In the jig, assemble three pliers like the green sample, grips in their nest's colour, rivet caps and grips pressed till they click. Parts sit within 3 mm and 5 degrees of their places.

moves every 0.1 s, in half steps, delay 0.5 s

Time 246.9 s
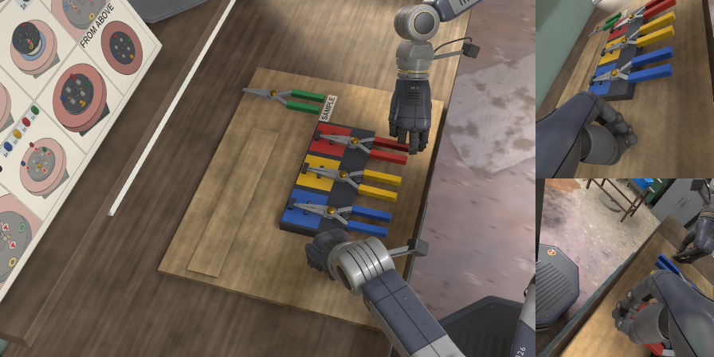C550 R559759484503600499487500401000t514542624i524550625m507553627r490541560l478540554e618688552 L516764415498600501529502404000t514452622i522456623m506452623r490458557l478459552e550709317

R508500498e510492502
hold
R500502500
hold
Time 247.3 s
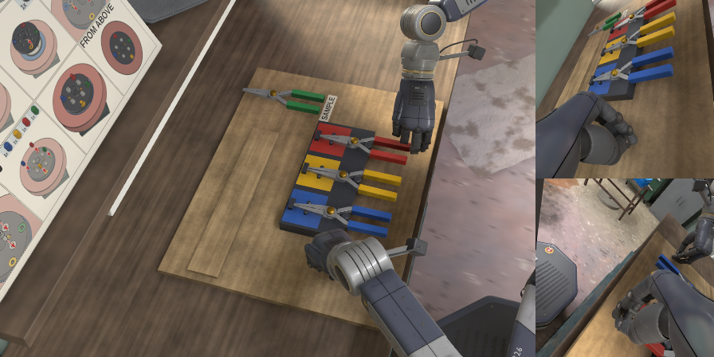C550 R560759484500600500486500401000t514542624i524550625m506551626r490541560l478540554e621688552 L516764415499600501529502404000t514452622i522456623m506452623r490458557l478459552e550708317

hold
hold
R493470490500502500500
R484444479500504500500
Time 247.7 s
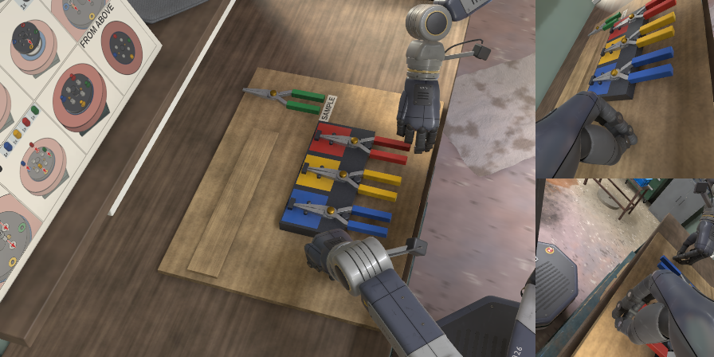C550 R562759484500600500485500401000t514542624i524550625m506551626r490541560l478540554e623687552 L516764415498600501529502404000t514452622i522456623m506452623r490458557l478459552e550708317

R468452451500506500500e452466494
R452476426500510500500e413466485
R442490411500512500500e396472478
R438498408500514500500e390478467
R441500409498514501500e393474455
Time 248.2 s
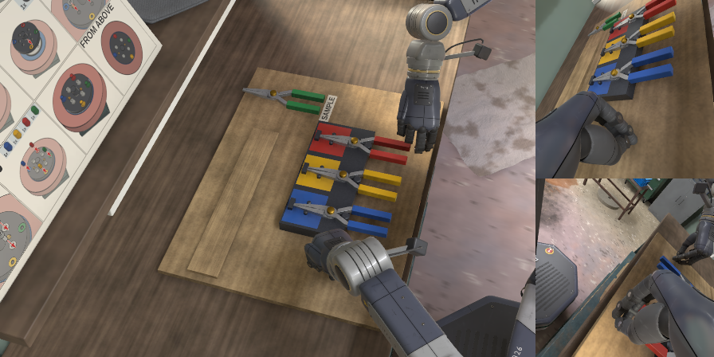C550 R561757483500600500485500401000t514542624i524550625m506551626r490541560l478540554e623686552 L516764415498600501529502404000t514452622i522456623m506452623r490458557l478459552e550708317

R444504414498512501500e400478447
R458520438501508502500
R475534466501506502500
R488526486
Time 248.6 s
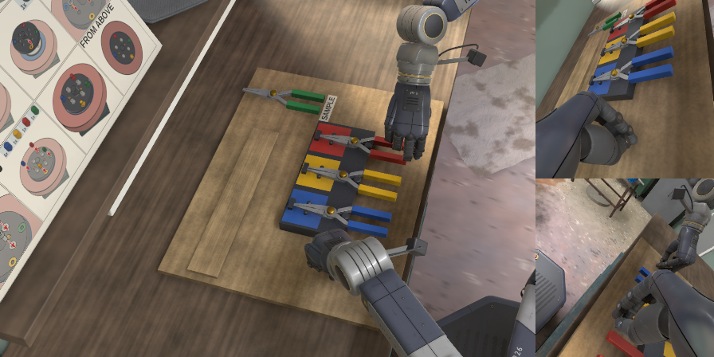C550 R553749469500600500478500402000t514542624i524550625m506551626r490541560l478540554e606679549 L516764415498600501529502404000t514452622i522456623m506452623r490458557l478459552e550708317

hold
hold
hold
R501510502498500501500
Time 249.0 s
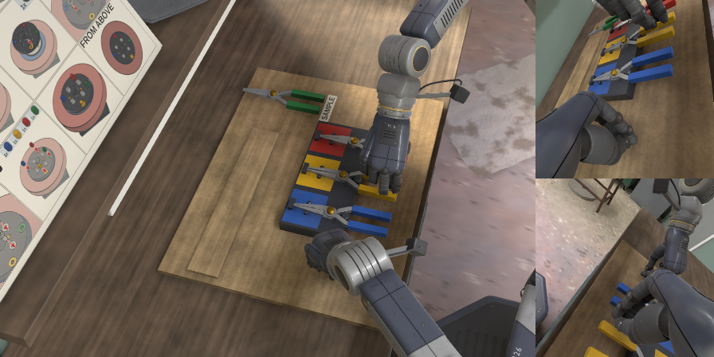C550 R541751451501600501470501405000t514542624i524550625m506551626r490541560l478540554e585675539 L516764415499600501529502404000t514452622i522456623m506452623r490458557l478459552e550708317

R502518504
R501518502
R498512501
R501508506
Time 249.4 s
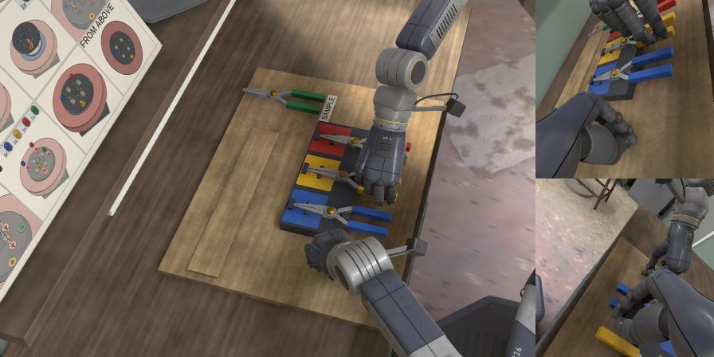C550 R540754449500600501469501405000t514542624i524550625m506551626r490541560l478540554e582676537 L516764415498600501529502404000t514452622i522456623m506452623r490458557l478459552e550708317

R501504511
R503502510
R501500506
hold
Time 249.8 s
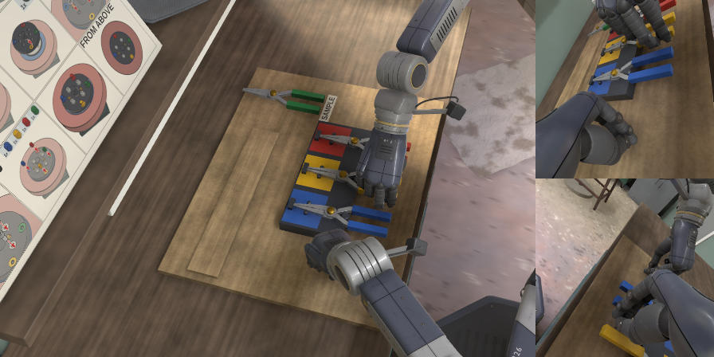C550 R540757450500600500469500405000t514542624i524550625m506551626r490541560l478540554e582678537 L516764415499600501529502404000t514452622i522456623m506452623r490458557l478459552e550708317

hold
R497500495e492494493
R494498489e488492490
R495484491e498486496
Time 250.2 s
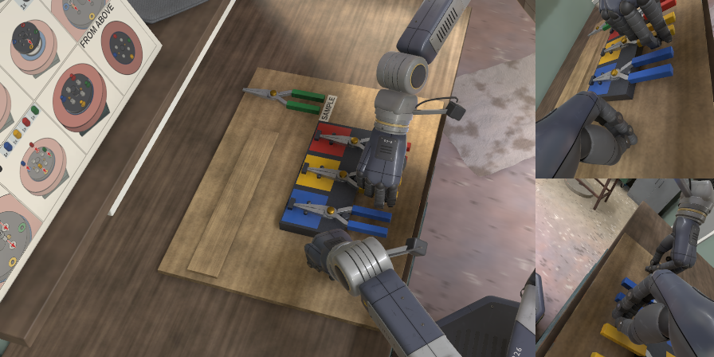C550 R540758451500600500468500405000t514542624i524550625m506551626r490541560l478540554e583679538 L516764415498600501529502404000t514452622i522456623m506452623r490458557l478459552e550708317

R498470496e508484503
R500478500e506490503
Re500498500
hold
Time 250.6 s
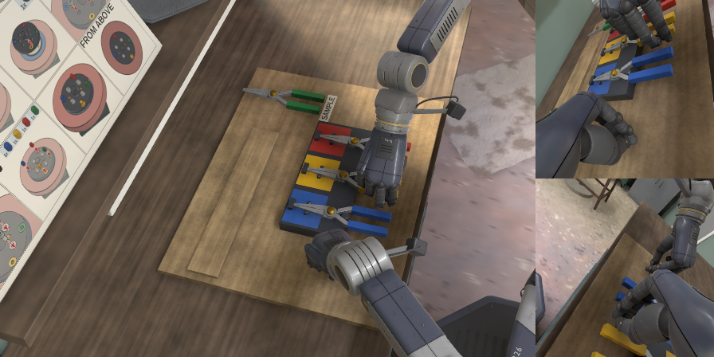C550 R541758451500600500469500405000t514542624i524550625m506551626r490541560l478540554e583678538 L516764415499600501529502404000t514452622i522456623m506452623r490458557l478459552e550708317

R498500501
R500496504 L506528499t507465477
R504480525500504500500t500496500i500505501m500504500r500500502l500500501 L505506497t505479488i498504497m499507494r500501502l500500501
R511464546500510500500t500485501i502516502m500517501l500500503 L505478497t502508501i502485503m501487501r500502506l501502503
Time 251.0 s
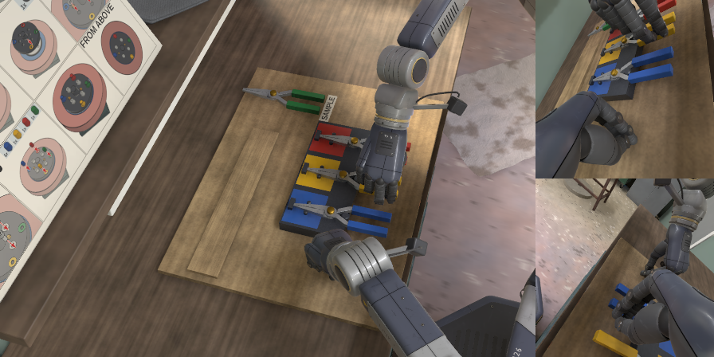C550 R540753449499600500468500405000t514542624i524550625m506551626r490541560l478540554e583676537 L516764415499600501529502404000t514452622i522456623m506452623r490458557l478459552e550708317

R520460573500516500500t500477500i502524500m500525500e589502548 L506446499499502498500t501530504i503475503m501475502r500501505l500501505
R529464593500520500500t500480500i500522499r500500502e610534555 L507422496t502533504i502476502m503475502r500501503
R530468604500522500500t501487500r500500502l500500502e622528547 L510416488500504500500i500479500m502482501r500500502l500500502
R528472605500522500500r500500502e620512530 L508416477500506500500r500500502l500500502
